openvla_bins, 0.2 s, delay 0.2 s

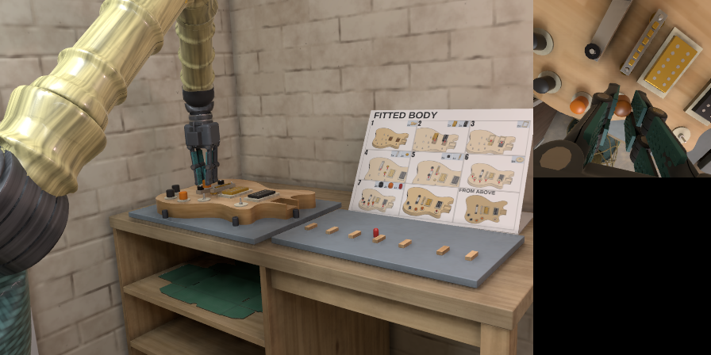R -164 -1 1382, 7 98 20, 91 2 -42, 19. Camera 1257, -6 -98 -20

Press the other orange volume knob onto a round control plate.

128 128 128 128 128 128 1
